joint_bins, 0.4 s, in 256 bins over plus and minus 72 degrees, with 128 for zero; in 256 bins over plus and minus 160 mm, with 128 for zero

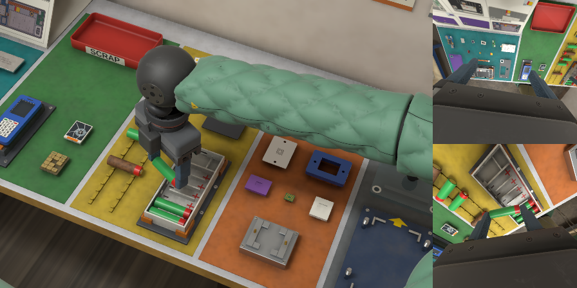R joints 113 18 -100 116 -72 78 -67, 568 124 71, 0 0 -100, -32 -95 0, 64. L joints 153 66 -134 92 112 -105 19, 677 605 303, 0 0 -100, 0 -100 0, 110. Torso joints 475. Camera 6 -255 932, 57 30 -76, 51 -86 5

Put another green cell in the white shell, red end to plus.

124 134 131 134 125 131 90 125 128 128 128 128 128 128 128 255 128
